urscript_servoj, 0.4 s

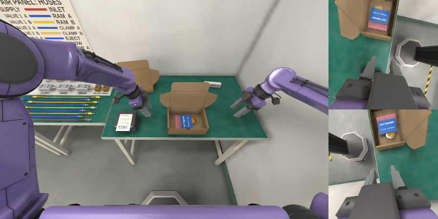R joints 121 69 49 91 -32 -86 -53, 507 -358 199, 0 38 -93, 100 0 1, 42. L joints 141 -2 12 99 37 -49 -85, 510 81 198, 0 -38 -93, -100 1 0, 42. Torso joints 769. Base. Head 0 52. Camera 120 0 699, 62 0 -78, 0 -100 0
servoj([2.1156, 1.1959, 0.8480, 1.5928, -0.5562, -1.4979, -0.9326]) # right
rq_move(141) # right
servoj([2.4661, -0.0433, 0.2091, 1.7196, 0.6535, -0.8519, -1.4872]) # left
rq_move(142) # left
set_torso([0.769])
set_base([0.000, 0.000, 0.0000])
set_head([-0.0010, 0.9062])

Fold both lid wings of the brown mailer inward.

servoj([2.1353, 1.2198, 0.8445, 1.6206, -0.5663, -1.5086, -0.9158]) # right
rq_move(149) # right
servoj([2.4900, -0.0398, 0.2130, 1.7503, 0.6529, -0.8353, -1.4961]) # left
set_base([-0.006, 0.000, 0.0002])
set_head([-0.0020, 0.9043])
